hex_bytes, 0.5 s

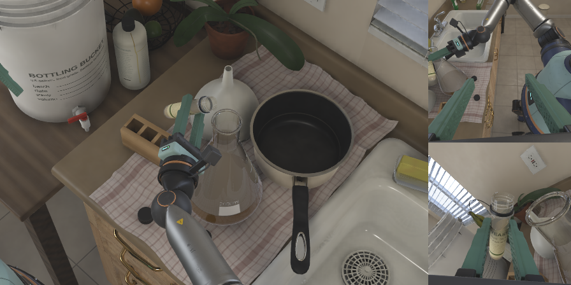R -19 1041 738, 14 11 98, 66 73 -18, 26. L -331 898 633, 67 56 -49, -57 -4 -82, 80. Camera 1339, 2 84 54, 100 -2 0

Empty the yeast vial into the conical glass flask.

82A81482A7B4845AE4FFF800800800800800800000
